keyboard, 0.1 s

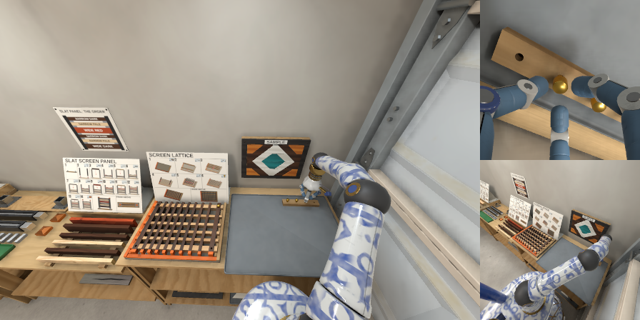R 367 686 582, 0 100 0, -100 0 3, 25, tips 0 -21 147, 18 10 146, -18 10 146. Base. Camera 748, 0 60 80, 100 0 0

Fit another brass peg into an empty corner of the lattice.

-
